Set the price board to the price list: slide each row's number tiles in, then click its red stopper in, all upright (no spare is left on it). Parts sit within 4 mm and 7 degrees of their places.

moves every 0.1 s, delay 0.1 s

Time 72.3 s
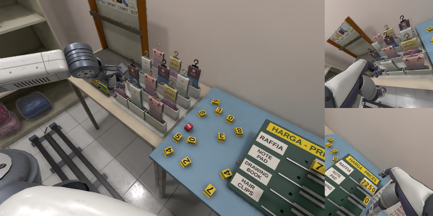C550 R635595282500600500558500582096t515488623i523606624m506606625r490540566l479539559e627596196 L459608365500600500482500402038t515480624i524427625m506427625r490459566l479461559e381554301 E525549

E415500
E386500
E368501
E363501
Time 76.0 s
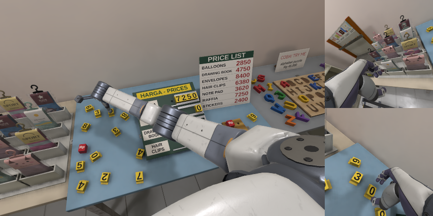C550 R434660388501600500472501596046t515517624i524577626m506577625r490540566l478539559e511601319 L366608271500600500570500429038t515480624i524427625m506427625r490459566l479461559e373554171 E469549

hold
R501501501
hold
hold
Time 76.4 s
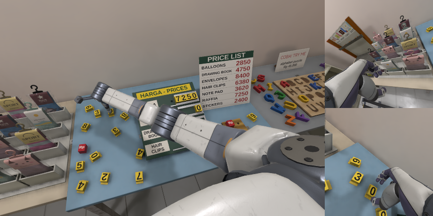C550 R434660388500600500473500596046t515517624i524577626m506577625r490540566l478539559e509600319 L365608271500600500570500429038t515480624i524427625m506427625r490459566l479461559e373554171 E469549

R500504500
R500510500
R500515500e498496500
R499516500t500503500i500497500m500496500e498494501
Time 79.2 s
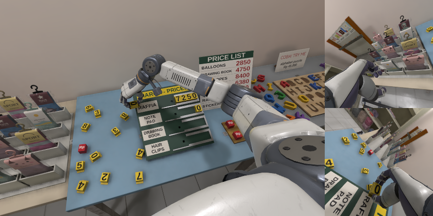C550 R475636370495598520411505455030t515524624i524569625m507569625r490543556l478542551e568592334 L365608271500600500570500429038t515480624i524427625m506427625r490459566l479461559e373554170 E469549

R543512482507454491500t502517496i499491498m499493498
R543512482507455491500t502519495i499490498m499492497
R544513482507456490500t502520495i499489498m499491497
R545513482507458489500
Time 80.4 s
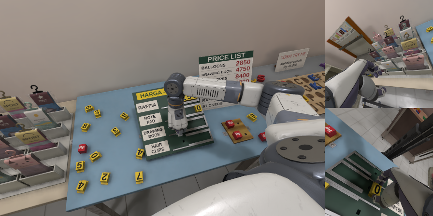C550 R522651351491594533524534409030t515524624i524568626m506569625r490543556l478542551e589585328 L365608271500600500570500429038t515480624i524427625m506427625r490459566l479461559e373554171 E469549

hold
hold
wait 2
R501504501500501501500
R502508502500502502500
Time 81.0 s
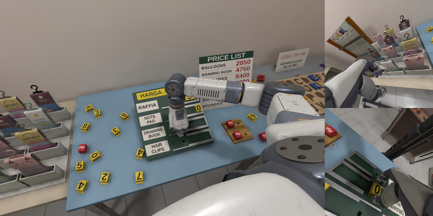C550 R522651352492594533524534409030t515524624i524568626m506569625r490543556l478542551e590585328 L365608271500600500570500429038t515480624i524427625m506427625r490459566l479461559e373554171 E469549

R503509503
R503508502
R504505501
R505503499
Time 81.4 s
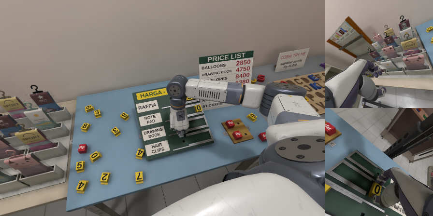C550 R523654352491594533522534409030t515524624i524568626m506569625r490543556l478542551e590585327 L365608271500600500570500429038t515480624i524427625m506427625r490459566l479461559e373554170 E469549

R507502501
R509501502
R513501504
R517501505
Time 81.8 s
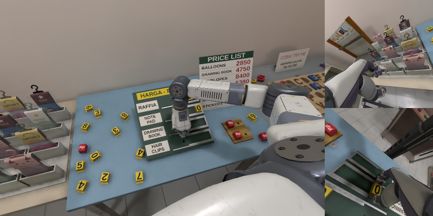C550 R525655353490594533522535409030t515524624i524568626m506569625r490543556l478542551e592585327 L366608271500600500570500429038t515480624i524427625m506427625r490459566l479461559e373554171 E469549

R523501507
R529501508
R533501510
R535501510
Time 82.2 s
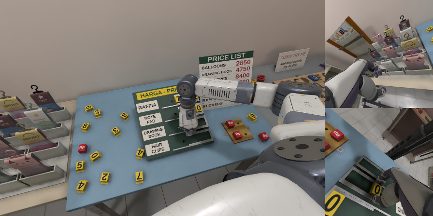C550 R536655355490594533522535409030t515524624i524568626m506569625r490543556l478542551e600580323 L366608271500600500570500429038t515480624i524427625m506427625r490459566l479461559e373554171 E469549

R535501510
R532501509
R526501507 L500500500
R520501506t502511497i499495498m500496499
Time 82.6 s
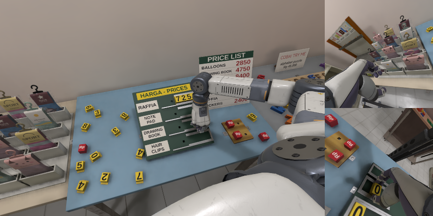C550 R549655359490594533522535409030t515524624i524568626m506569625r490543556l478542551e606575320 L365608271500600500570500429038t515480624i524427625m506427625r490459566l479461559e373554171 E469549

R511501504t501504500i500498500m500499500
R505501502t500499500i500501500m500501500
Rt500497500i500503500m500503500
Ri500503500m500503500
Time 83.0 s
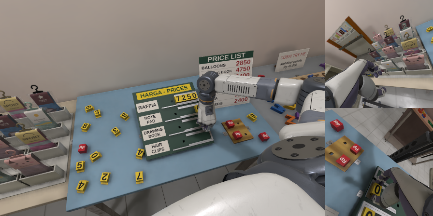C550 R553655360490594533522534409032t515523624i524569626m506570625r490543556l478542551e607574319 L365608271500600500570500429038t515480624i524427625m506427625r490459566l479461559e373554171 E469549

Rt500498500
R499499499t500498500i500503500m500502500
R495494496m500501500
R488488491500501500500i500503500r500499502l500499501
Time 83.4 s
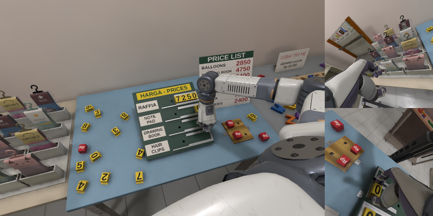C550 R553655360491594533522534409037t515520624i524572625m506573625r490543556l478542551e607574319 L365608271500600500570500429038t515480624i524427625m506427625r490459566l479461559e373554170 E469549

R472485486499503501500m500501500r500497503l501498503e494500506
R457487481498506502500r500498506l501498506
R446492478496510503500r500500504l500500504
R441496478495515503500r500500503l500500503
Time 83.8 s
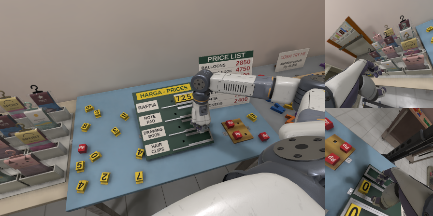C550 R542650355491594532517534407040t515519624i524574625m506574625r490541559l479540554e604574321 L365607271500600500571500429038t515480624i524427625m506427625r490459566l479461559e373554171 E469549

R439499479494518504500r500500502l500500502
R440501480494520505500r500500502
R440502480494521505500r500500502l500500502
R440502480494523505500r500500502
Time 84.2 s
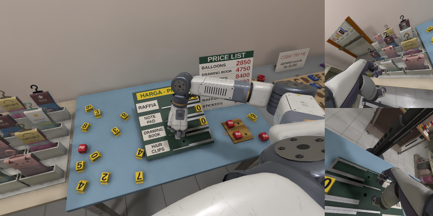C550 R518649346493596527493527404040t515519624i524575625m506574625r490541563l478540558e593584326 L365608271500600500570500429038t515480624i524427625m506427625r490459566l479461559e373554170 E469549

R440503481493524505500e469520506
R441504481493525504500r500500501l501499501e469519504
R442505482493525504500r500499501
R441505482494526504500
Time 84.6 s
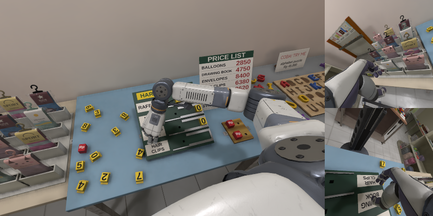C550 R494650338495598520461517410040t515519624i524575625m506574625r490541565l478540559e579593329 L365607271500600500571500429038t515480624i524427625m506427625r490459566l479461559e373554170 E469549

R441505482494526503500
R441505482494526503500
R441506482494525502500
R441506482495524502500
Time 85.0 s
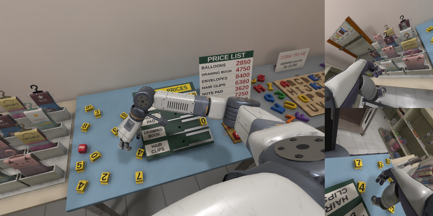C550 R470652331497599512430507429040t515519624i524575625m506574625r490540566l479539560e565601328 L365607271500600500571500429038t515480624i524427625m506427625r490459566l479461559e373554170 E469549

R441506482495524501500
R441507482495523501500
R440508481496521500500
R439508481497519500500
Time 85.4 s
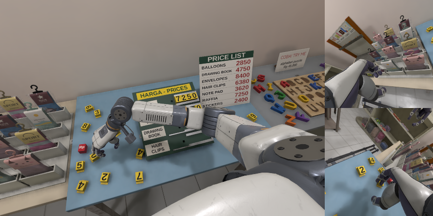C550 R445654323499600505411501455040t515519624i524575625m506574625r490540566l479539560e547608324 L365607271500600500571500429038t515480624i524427625m506427625r490459566l479461559e373554170 E469549

R442508482498516500500
R449509485498512500500
R462510489499507500500
R476510493
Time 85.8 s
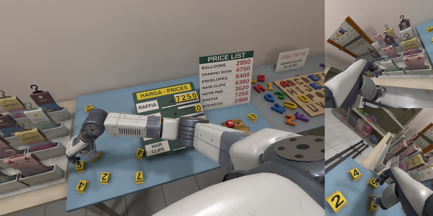C550 R422658316500600500403500477040t515519624i524575625m506574625r490540566l479539560e526611317 L366608271500600500571500429038t515480624i524427625m506427625r490459566l479461559e373554171 E469549

R490507498
R497502500
hold
hold
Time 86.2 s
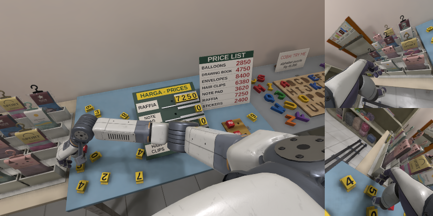C550 R415660314500600500402500479040t515519624i524575625m506574625r490540566l479539560e520611315 L365607271500600500570500429038t515480624i524427625m506427625r490459566l479461559e373554170 E469549

hold
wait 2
R500501501
hold
hold
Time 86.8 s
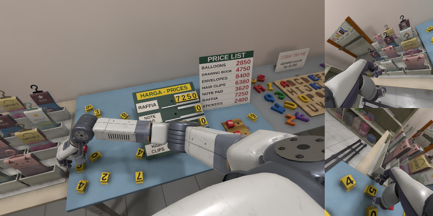C550 R415660314500600500402500479040t515519624i524575625m506574625r490540566l479539560e520611315 L365607271500600500570500429038t515480624i524427625m506427625r490459566l479461559e373554170 E469549

hold
R500504500
R500510500
R500515499
R499516499t500504500i500496500m500497500
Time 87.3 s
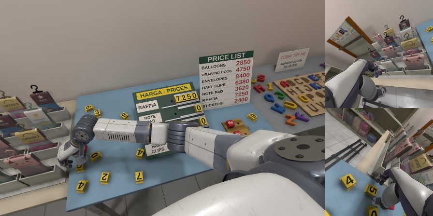C550 R415662314500600500402500479040t515519624i524575625m506574625r490540566l479539560e520612314 L365607271500600500570500429038t515480624i524427625m506427625r490459566l479461559e373554170 E469549

R500513500t501509499i499496499m500496499r500500499l500500499
R500509500t500504500i500496500m500496500r500501500l500501500
Rt500503500i500496500m500496500
Rt500502501m500497501r500500501
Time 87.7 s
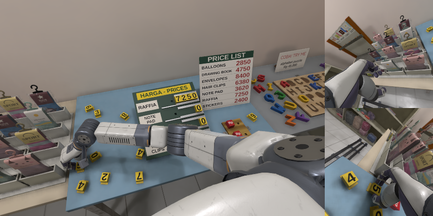C550 R415667314500600500402500479031t515525624i523571625m506570624r490540565l479539559e519613312 L365607271500600500570500429038t515480624i524427625m506427625r490459566l479461559e373554170 E469549

R500500500i500495500m500496500
Rt500501500i500499500m501500500l500499500
Rt501514496i499494498m500494498r500500498l500500498
R501499501t502526490i498489496m499489495r500500497
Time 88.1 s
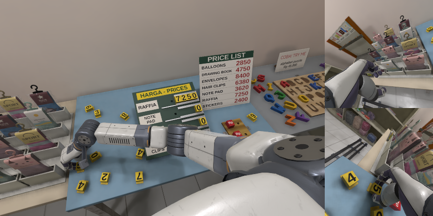C550 R415668314500600500402500479027t515525625i524567625m506567625r490540566l479539560e519613312 L365607271500600500570500429038t515480624i524427625m506427625r490459566l479461559e373554170 E469549

R503491501t503529489i498486496m499486495r500500497l501500497
R507481503i498484495m499485494r500500497l501501497
R521471507502500501500t503529489i499483495r500500497e524495517
R537467512503500501500t503528489i499484495r500500497l500500498
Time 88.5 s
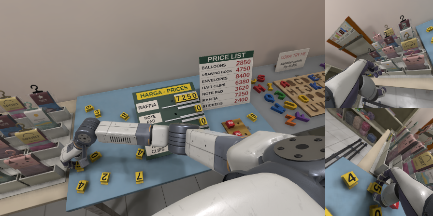C550 R416664314500600500402500479023t515529624i523567625m506567625r490540563l479540557e521613314 L366608271500600500570500429038t515480624i524427625m506427625r490459566l479461559e373554170 E469549

R553470517504500501500t502525491i499486496m500487495r500500497l500500498
R562476520505499501500t502522492i498488497m500489496l500500498
R567482522506499501500t502520493i498489497m500490496r500501497l500501498
R567486521506499501500t501518495i499490498m500491497l500501498
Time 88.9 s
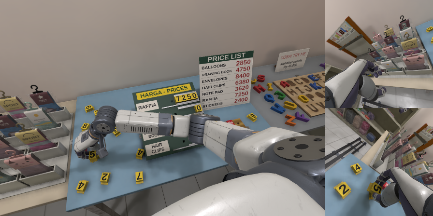C550 R436652321498600506402499479023t515528624i524566625m506566625r490540559l479540554e541611322 L365608271500600500570500429038t515480624i524427625m506427625r490459566l479461559e373554170 E469549

R567490521506499501500t501516495i499491497m500492497l500501498
R568492522507499501500t501515496i499492498r499501499
R568494522507499501500t501514496i499493498m500493498r499501499
R569496522507499501500t501515496i499492498
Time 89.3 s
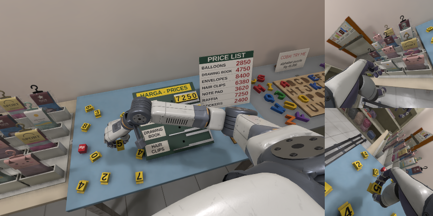C550 R463647330495599516403499477024t515528624i523566625m506567625r490541557l478541552e569606324 L365608271500600500570500429038t515480624i524427625m506427625r490459566l479461559e373554170 E469549

R567496522507499502500t501517495i499491498m499492497r500501499
R568498523507499501500t502519494m499491496
R568500524506499501500r500501499
R566502525506499501500m500491497
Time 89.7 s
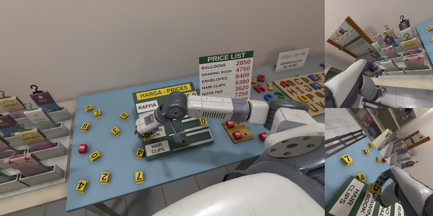C550 R494646340493596527403499476024t515528624i523566625m506566625r490542556l478541551e602586317 L365608271500600500570500429038t515480624i524427625m506427625r490459566l479461559e373554170 E469549

R562506525505499501500
R554510523504500501500
R538513518502500500500
R522513513
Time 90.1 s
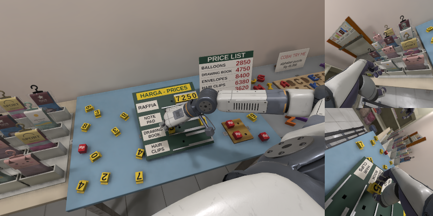C550 R516648348491594533403499475024t515528624i523566625m507567625r490543556l478541551e613572312 L365608271500600500570500429038t515480624i524427625m506427625r490459566l479461559e373554170 E469549

R509509507t502518495
hold
hold
hold
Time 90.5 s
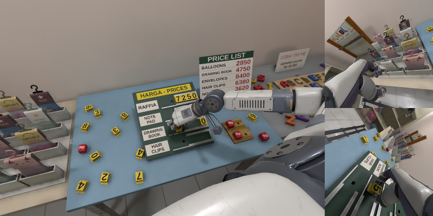C550 R522651352491594533403500475024t515528624i523567625m507566625r490543556l478541551e615570311 L365608271500600500570500429038t515480624i524427625m506427625r490459566l479461559e373554170 E469549

Rt501517495m499492497
hold
hold
hold
R501503502
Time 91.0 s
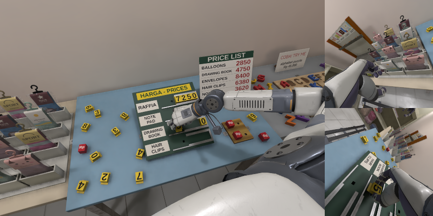C550 R522651352491594533403500475024t515528624i523566625m506567625r490543556l478541551e615571311 L365608271500600500570500429038t515480624i524427625m506427625r490459566l479461559e373554170 E469549

R502507504
R503509504
R503508503
R504505501
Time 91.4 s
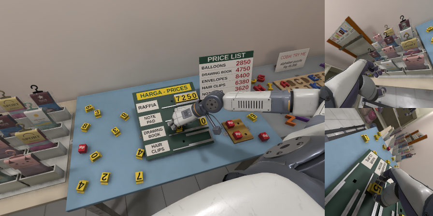C550 R523654353491594533403500475024t515528624i523566625m506567625r490543556l478541551e614572311 L365608271500600500570500429038t515480624i524427625m506427625r490459566l479461559e373554170 E469549

R505503499
R507501500
R510500502
R514500504
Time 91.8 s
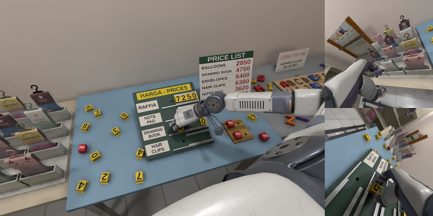C550 R525655353491594533403500475024t515528624i523566625m506567625r490543556l478541551e615571311 L365608271500600500570500429038t515480624i524427625m506427625r490459566l479461559e373554171 E469549

R518499505
R523499507
R527500508
R525500507
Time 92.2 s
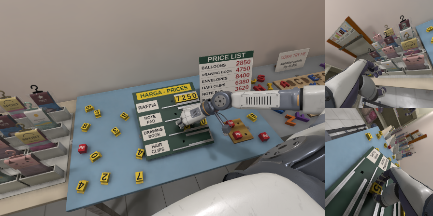C550 R535655356491594533403500475024t515528624i523566625m506567625r490543556l478541551e618565309 L365608271500600500570500429038t515480624i524427625m506427625r490459566l479461559e373554170 E469549

R520500506t501512497i499493498m500494498
R511500504t500504499i500498499m500498499
Rt500499500i500501500m500501500
Rt500497500i500503500m500503500
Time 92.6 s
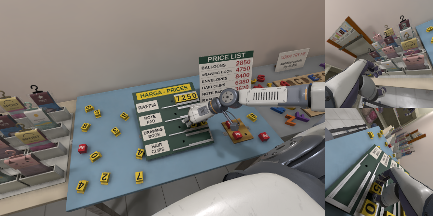C550 R540655358491594533403500475025t515527624i523567625m506567625r490543556l478541551e619562308 L365608271500600500570500429038t515480624i524427625m506427625r490459566l479461559e373554170 E469549

Ri500503500
Rm500502500
R500499499t500494500i500506500m500505500r500499502l500499502
R498493494t500492500i500507500m500507500r500497503l500499504
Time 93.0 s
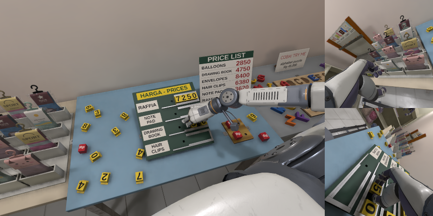C550 R540655358491594533403500475031t515524624i524570625m506570625r490543556l478541551e619562308 L365608271500600500570500429038t515480624i524427625m506427625r490459566l479461559e373554170 E469549

R494487488500499500500r500498506l500499503
R483485477499494498500r500499504l501499505
R472487468498487495500r500500503l501499504
R463493463496479492500m500501500r500500502l501499504
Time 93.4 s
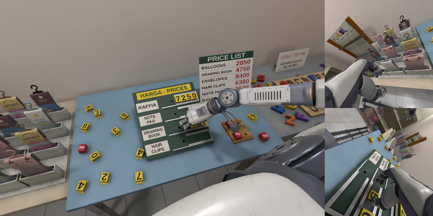C550 R535650351491594532405501469045t515517624i524577625m506576625r490540562l478540556e619559308 L365608271500600500570500429038t515480624i524427625m506427625r490459566l479461559e373554171 E469549

R460498463496474490500r500500502l500500502
R458503464495470490500r500500502e472548519
R458504465495467490500r500500502
R459506466494465490500r500500502
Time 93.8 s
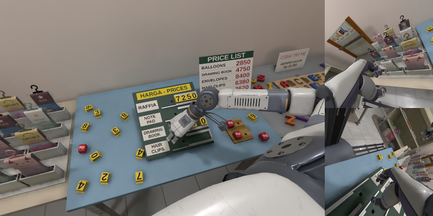C550 R519650336493597523423510436046t515517624i524577625m506577625r490540564l478539559e613573313 L365608271500600500570500429038t515480624i524427625m506427625r490459566l479461559e373554170 E469549

R459507466493465491500
R459508466493465492500
R459508466493465493500
R459509465493467494500
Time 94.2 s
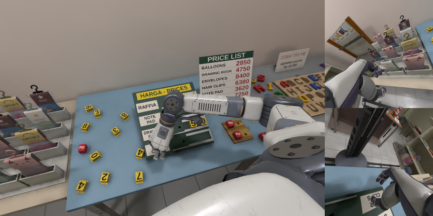C550 R500653320497599510471509405046t515517624i524577625m506577625r490540566l478539559e584596324 L365608271500600500571500429038t515480624i524427625m506427625r490459566l479461559e373554170 E469549

R459510465493469495500
R460512466494474497500
R463512469496479498500
R473512476498487499500
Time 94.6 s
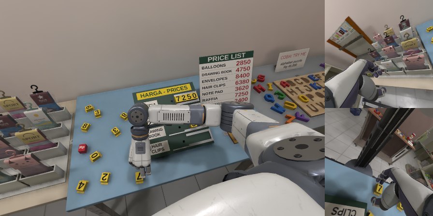C550 R486657307499600502506502400046t515517624i524577625m506577625r490540566l478539559e564603327 L366608271500600500571500429038t515480624i524427625m506427625r490459566l479461559e373554170 E469549

R483510485499494500500
R493507493
hold
R500501500500500500500
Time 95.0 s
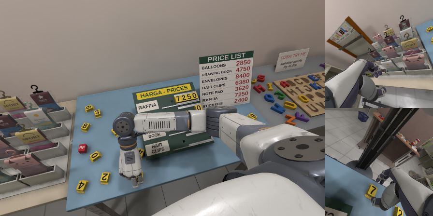C550 R479661302500600500515500401046t515517624i524577625m506577625r490540566l478539559e552607326 L365608271500600500570500429038t515480624i524427625m506427625r490459566l479461559e373554170 E469549

hold
hold
hold
R500504500
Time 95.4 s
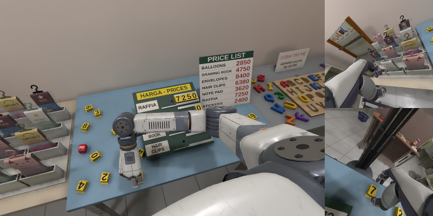C550 R479661302500600500515500401046t515517624i524577625m506577625r490540566l478539559e552607326 L366608271500600500570500429038t515480624i524427625m506427625r490459566l479461559e373554170 E469549

R500509500500501500500
R500514500
R500516500t500503500i500497500m500496500
R500514500t501509499i500496499m500496499r500500499
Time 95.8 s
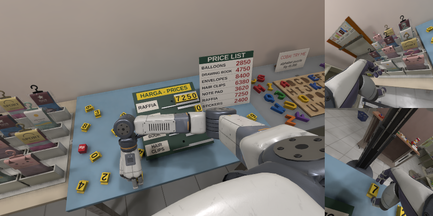C550 R479666302500600500514500401045t515517624i524576625m506576625r490540566l478539559e552609324 L365608271500600500570500429038t515480624i524427625m506427625r490459566l479461559e373554170 E469549

R500509499t500504500i500496500m500496500r500500501
R500504500t500503500i500496500m500496500
Rt500502501i500497501r500500501
Ri500496500m500496500
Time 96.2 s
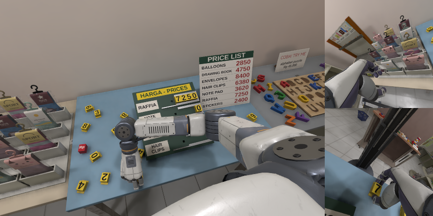C550 R479668302500600500514500401035t515522624i524572625m506572625r490540566l478539559e551609324 L365608271500600500570500429038t515480624i524427625m506427625r490459566l479461559e373554170 E469549

R500500500t500503500
Rt501512497i499494498m500495498r500500498l501500499
Rt502525492i499489497m500490496r500500497l501500497
Rt503530489i498486496m500487495r500500497
R501499500t502528490r500500497
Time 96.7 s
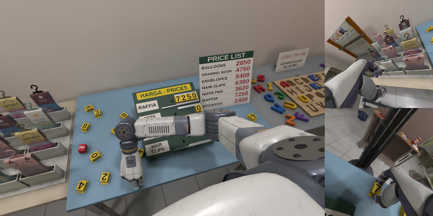C550 R479668302500600500514500401029t515525624i524569625m506569624r490540564l479540557e551609324 L365608271500600500570500429038t515480624i524427625m506427625r490459566l479461559e373554170 E469549

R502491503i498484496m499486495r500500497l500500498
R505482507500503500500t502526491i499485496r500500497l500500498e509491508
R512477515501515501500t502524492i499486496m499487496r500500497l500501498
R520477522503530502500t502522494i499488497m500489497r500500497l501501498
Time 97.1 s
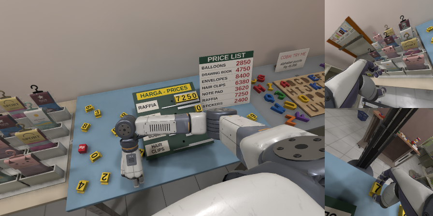C550 R481663304500600501510501401029t515526624i523569625m506569624r490540561l479540555e556606326 L366608271500600500570500429038t515480624i524427625m506427625r490459566l479461559e373554170 E469549

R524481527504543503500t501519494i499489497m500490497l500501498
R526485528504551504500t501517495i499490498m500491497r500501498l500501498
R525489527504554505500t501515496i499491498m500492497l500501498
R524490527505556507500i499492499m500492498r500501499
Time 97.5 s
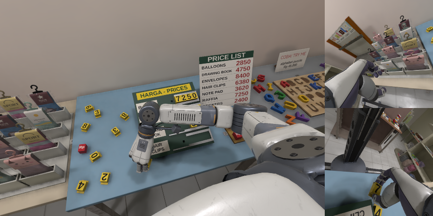C550 R489657313498600506460505409029t515525624i524569625m506569625r490540558l479541552e576602324 L365607271500600500570500429038t515480624i524427625m506427625r490459566l479461559e373554170 E469549

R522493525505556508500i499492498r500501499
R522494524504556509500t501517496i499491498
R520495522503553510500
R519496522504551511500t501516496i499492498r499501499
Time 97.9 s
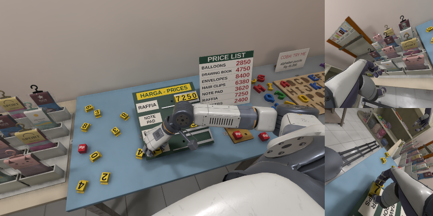C550 R498653324497599515406502466030t515525624i523569625m506569625r490541557l479542551e601593313 L365607271500600500570500429038t515480624i524427625m506427625r490459566l479461559e373554170 E469549

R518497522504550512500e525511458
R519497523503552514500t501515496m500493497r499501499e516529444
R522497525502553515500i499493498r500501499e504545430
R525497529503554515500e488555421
